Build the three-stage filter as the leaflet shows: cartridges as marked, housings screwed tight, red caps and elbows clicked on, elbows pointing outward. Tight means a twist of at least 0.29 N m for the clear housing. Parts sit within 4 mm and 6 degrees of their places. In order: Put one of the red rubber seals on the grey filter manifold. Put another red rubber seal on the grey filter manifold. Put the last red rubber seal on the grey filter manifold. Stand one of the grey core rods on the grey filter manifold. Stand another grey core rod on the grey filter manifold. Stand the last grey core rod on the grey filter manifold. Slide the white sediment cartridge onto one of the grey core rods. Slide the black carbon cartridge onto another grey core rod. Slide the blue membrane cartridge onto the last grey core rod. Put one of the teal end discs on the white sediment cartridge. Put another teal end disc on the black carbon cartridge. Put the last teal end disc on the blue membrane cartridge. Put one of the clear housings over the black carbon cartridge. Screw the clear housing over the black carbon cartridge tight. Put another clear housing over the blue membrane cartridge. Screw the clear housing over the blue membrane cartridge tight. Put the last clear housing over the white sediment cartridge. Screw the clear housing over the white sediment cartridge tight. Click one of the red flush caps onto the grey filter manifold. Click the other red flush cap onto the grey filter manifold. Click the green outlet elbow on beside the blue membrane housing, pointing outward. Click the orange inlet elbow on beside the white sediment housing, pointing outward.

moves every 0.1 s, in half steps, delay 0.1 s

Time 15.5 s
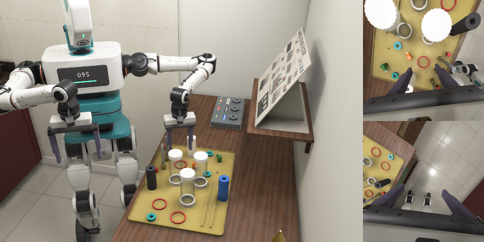C532 R407685483500600500402500481128e339639508 L495727547500600500402500478078e525651615

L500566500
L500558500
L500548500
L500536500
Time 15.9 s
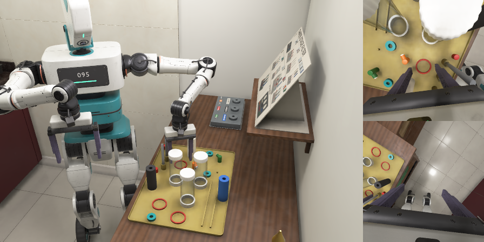C532 R407685483500600500402500481128e339639508 L495739547500600500402500478078e525654614

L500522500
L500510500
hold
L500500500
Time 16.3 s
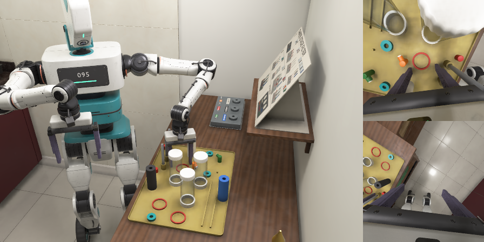C532 R407685483500600500402500481128e339639508 L495744547500600500402500478078e525656613

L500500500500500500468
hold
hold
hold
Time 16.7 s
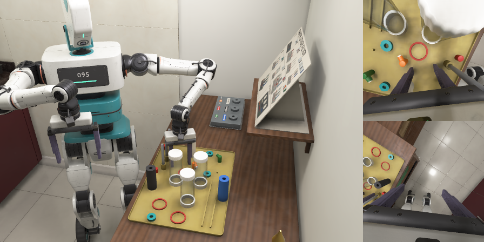C532 R407685483500600500402500481128e339639508 L495744547500600500402500478056e525656613

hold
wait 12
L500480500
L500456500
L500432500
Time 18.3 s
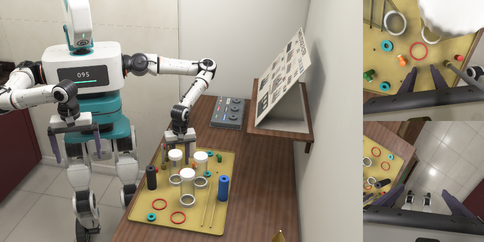C532 R407685483500600500402500481128e339639508 L495742547500600499402500478046e525656614

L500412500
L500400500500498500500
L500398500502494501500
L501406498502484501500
